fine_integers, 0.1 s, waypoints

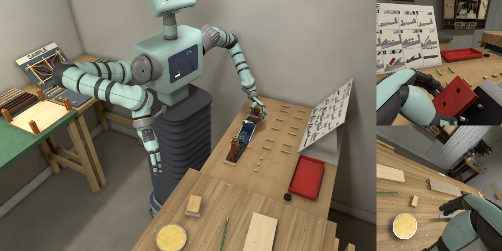R 397 -465 420, 0 0 -100, 87 -50 0, 81, tips 13 -10 103, 18 89 104, 3 90 105. L 292 324 85, 21 -68 -70, -96 -29 -1, 43, tips 12 -11 105, 20 -67 105, 5 -67 105. Base. Camera 935 -827 1081, -56 54 -63, 72 70 -5
39664,-46520,42027,-27167,-15749,-77,8060,1263,-1036,10330,1783,8898,10428,340,8962,10528,29190,32412,8534,20350,-15217,8560,4283,1224,-1127,10456,2017,-6656,10532,518,-6684,10513,0,0,0

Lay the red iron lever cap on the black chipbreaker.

39702,-46514,42018,-27156,-15743,-80,8060,1258,-1031,10331,1785,8896,10429,337,8961,10529,27151,31502,8931,20261,-14972,8426,2808,1623,-3028,10156,1914,-5745,10416,552,-5861,10292,-33,-44,-1
